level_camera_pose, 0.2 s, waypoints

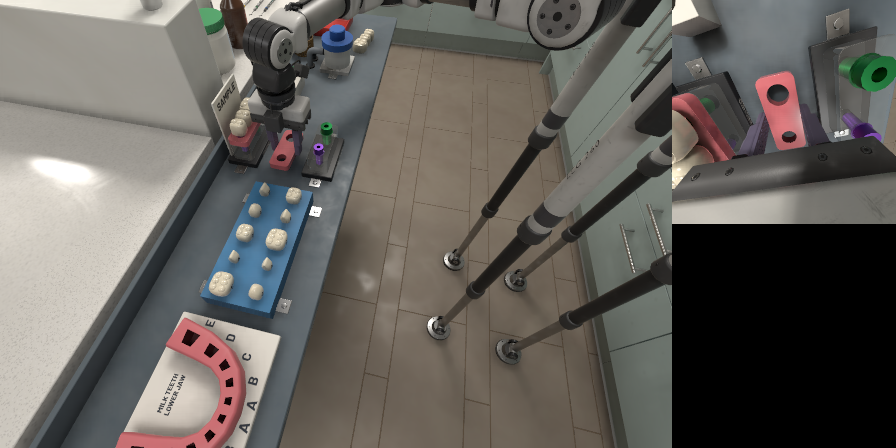R -112 513 533, 0 100 0, 96 0 -27, 43. Base. Camera 1403, -1 84 54, 100 1 0
R472628383500600500596500473043 B500500500

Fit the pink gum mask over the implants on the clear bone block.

R474618383500600500596500474037
